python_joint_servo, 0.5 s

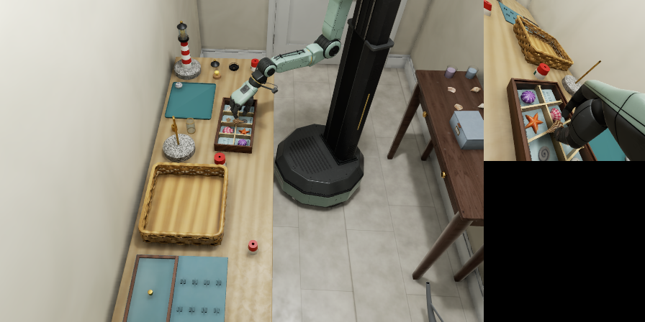R joints -10 -1 98 1 -53 -6, 588 104 99, 13 -3 -99, 96 25 12, 14, tips 19 33 149, 20 79 150, 8 52 90, -13 48 79. Torso joints 803. Base. Camera 1041 1440 1522, -20 -59 -79, -94 33 0
arm.servo_j([-0.169, -0.024, 1.714, 0.010, -0.926, -0.109])
arm.gripper.move(0.014)
arm.move_thumb(0.019, 0.033, 0.149)
arm.move_index(0.020, 0.079, 0.150)
arm.move_middle(0.008, 0.052, 0.090)
arm.move_ring(-0.013, 0.048, 0.079)
torso.move(0.803)
base.move(0.000, 0.000, 0.000)

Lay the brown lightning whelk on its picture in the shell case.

arm.servo_j([-0.047, 0.058, 1.639, 0.366, -1.094, -0.670])
arm.move_index(0.020, 0.080, 0.150)
arm.move_middle(0.008, 0.052, 0.089)
arm.move_ring(-0.013, 0.048, 0.080)
